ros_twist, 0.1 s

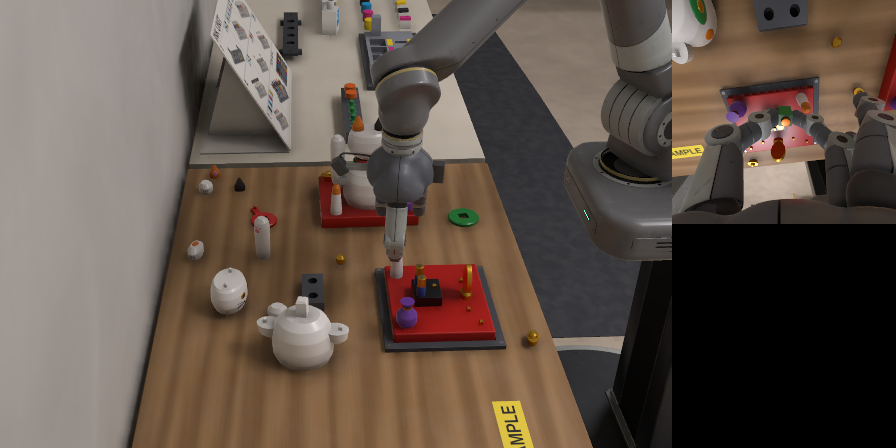R 507 208 115, 1 -4 -100, -17 -98 4, 11, tips 0 -17 175, 30 98 175, 0 17 177, -30 103 173. Base. Camera 647 1365 904, -3 -84 -54, -100 4 0

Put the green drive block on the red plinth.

twist: {linear: {x: -0.195, y: 0.072, z: -0.029}, angular: {x: -0.05, y: 0.01, z: 0.47}}
gripper: {position: 0.000}
thumb: {thumb_x: 0.000, thumb_y: 0.000, thumb_z: 0.000}
index: {index_x: 0.000, index_y: 0.000, index_z: 0.000}
middle: {middle_x: 0.000, middle_y: 0.000, middle_z: 0.000}
ring: {ring_x: 0.000, ring_y: 0.000, ring_z: 0.000}
cmd_vel: {linear: {x: 0.000, y: 0.000}, angular: {z: 0.00}}
